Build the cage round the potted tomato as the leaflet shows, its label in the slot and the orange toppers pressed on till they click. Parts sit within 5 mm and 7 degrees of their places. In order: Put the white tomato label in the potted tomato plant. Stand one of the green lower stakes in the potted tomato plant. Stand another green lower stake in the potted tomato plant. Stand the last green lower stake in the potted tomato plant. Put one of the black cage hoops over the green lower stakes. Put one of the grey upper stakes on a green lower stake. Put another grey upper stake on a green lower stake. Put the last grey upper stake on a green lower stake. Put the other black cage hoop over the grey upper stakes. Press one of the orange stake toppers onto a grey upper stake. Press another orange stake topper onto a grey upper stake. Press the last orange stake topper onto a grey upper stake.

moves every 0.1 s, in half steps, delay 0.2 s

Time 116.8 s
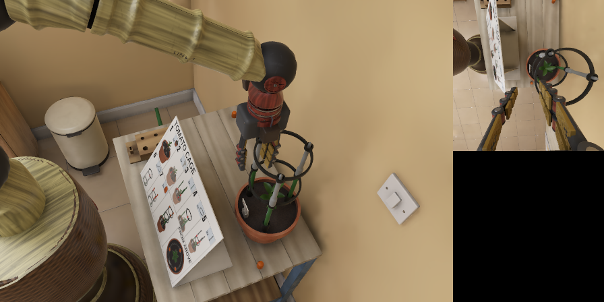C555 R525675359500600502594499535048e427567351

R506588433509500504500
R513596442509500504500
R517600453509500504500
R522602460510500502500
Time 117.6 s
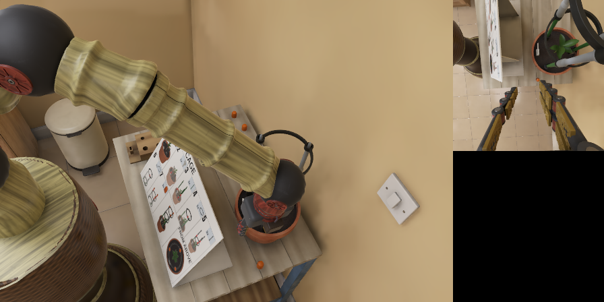C555 R530711335493598517594501535048e451585337

R529608489510502502500
R530608491511500500500
R528608497511500500500
R524610500511500500500
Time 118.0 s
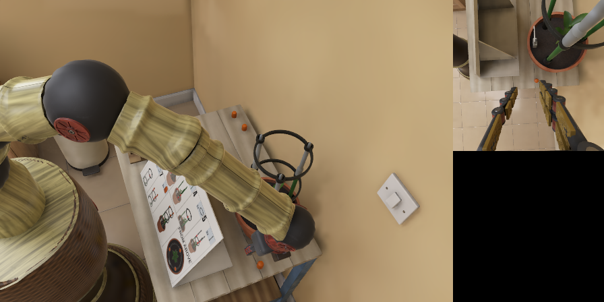C555 R536734332490597524594501534048e465602331

R521610507508500501500
R517608510506500501500
R512594516
R503578519
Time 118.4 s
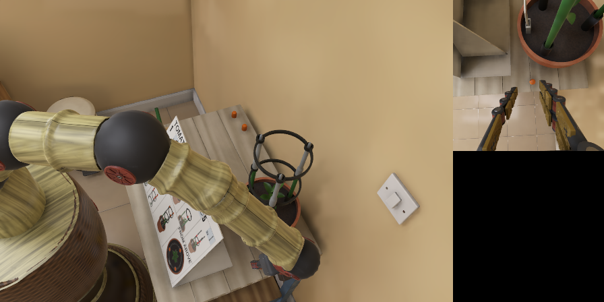C555 R541757332487594531594501535048e476621327

R498552519501502498500
R494532513
R498512505
hold
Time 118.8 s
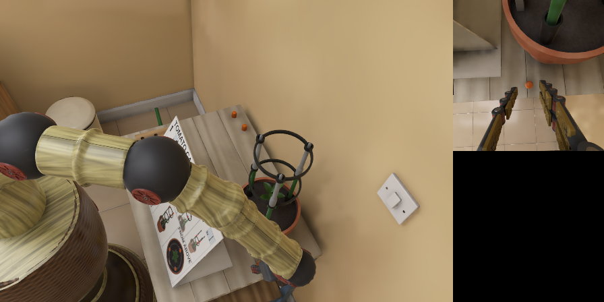C555 R542771335487594532594501534048e479630328

hold
hold
R496510509501498498460
R493524515501498498460
R491530516500500500460
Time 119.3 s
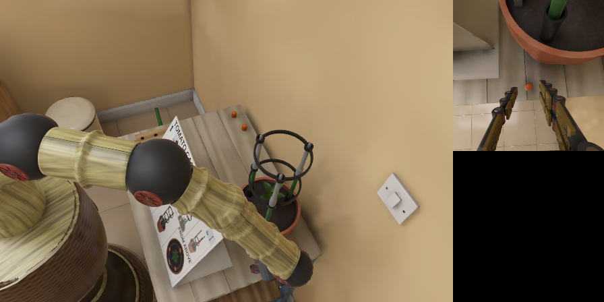C555 R542773335488594532594500534048e480631328

R493522510
R496510505
R497502501499500497460
R498496499499500497463
